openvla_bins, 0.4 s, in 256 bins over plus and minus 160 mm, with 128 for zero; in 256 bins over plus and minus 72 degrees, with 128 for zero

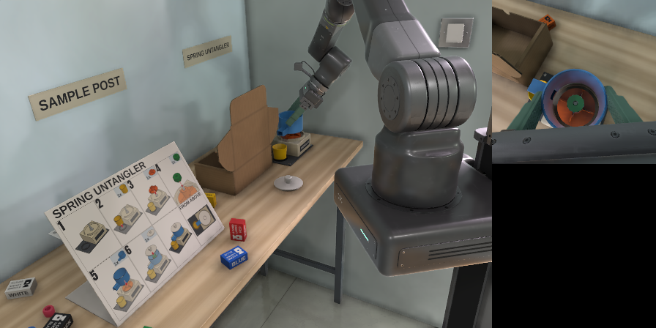R 146 -155 1328, -60 69 42, 10 -45 89, 81. Base. Camera 1321, -7 -90 -44

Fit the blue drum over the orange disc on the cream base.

129 144 136 128 128 128 178 128 128 128
